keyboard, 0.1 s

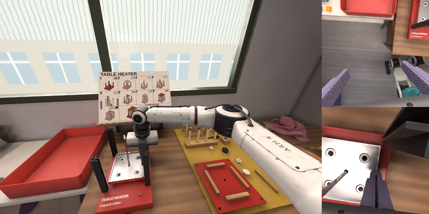R -81 455 371, -2 100 -1, 99 2 15, 2. L -418 136 82, 0 100 0, 94 0 35, 128. Base. Head -21 24. Camera 530, 0 40 92, 100 0 0

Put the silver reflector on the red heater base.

R> f4 s1 i1 x2
